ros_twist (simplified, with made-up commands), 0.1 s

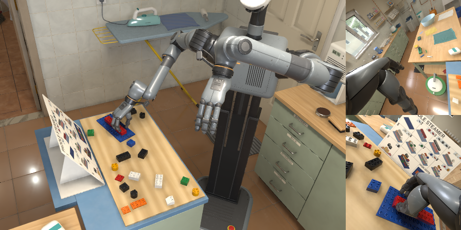R 247 -538 60, 2 1 -100, 83 -55 1, 28, tips 17 26 124, 26 69 125, 6 70 124, -13 41 63. L 592 -45 538, 0 0 -100, -100 0 0, 96, tips 17 13 122, 29 -106 123, 6 -107 125, -18 -107 121. Camera 1415 115 1191, -75 -25 -62, -35 93 5

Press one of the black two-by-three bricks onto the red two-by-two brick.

right_twist: {linear: {x: 0.067, y: 0.107, z: 0.002}, angular: {x: 0.01, y: -0.05, z: -0.69}}
right_gripper: {position: 0.050}
right_thumb: {thumb_x: 0.000, thumb_y: 0.000, thumb_z: 0.000}
right_index: {index_x: 0.005, index_y: 0.053, index_z: -0.010}
right_middle: {middle_x: 0.000, middle_y: 0.040, middle_z: 0.001}
right_ring: {ring_x: 0.001, ring_y: -0.005, ring_z: 0.011}
left_twist: {linear: {x: 0.000, y: 0.001, z: 0.000}, angular: {x: 0.00, y: 0.00, z: 0.00}}
left_gripper: {position: 0.096}
left_thumb: {thumb_x: 0.000, thumb_y: 0.000, thumb_z: 0.000}
left_index: {index_x: 0.000, index_y: 0.000, index_z: 0.000}
left_middle: {middle_x: 0.000, middle_y: 0.000, middle_z: 0.000}
left_ring: {ring_x: 0.000, ring_y: 0.000, ring_z: 0.000}
